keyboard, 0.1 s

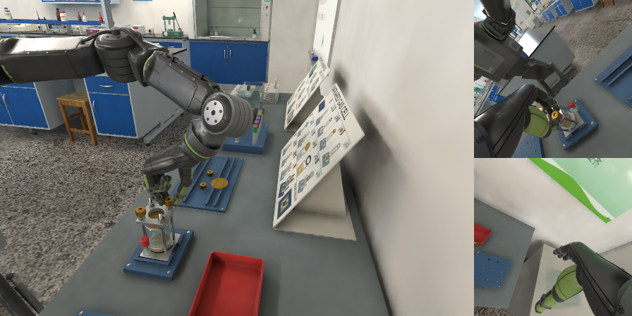R -298 44 41, 0 100 0, 90 0 -44, 96, tips 15 -12 123, 21 106 124, 4 106 125, -13 107 122, -28 104 102. L -131 333 441, -12 99 -8, 95 9 -30, 10, tips 14 -33 124, 24 -59 125, 6 -59 125, -10 -40 60, -21 -39 54. Base. Camera 467, 1 48 88, 100 -1 0

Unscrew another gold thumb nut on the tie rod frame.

L> q12 x10 little 0 -1 -1
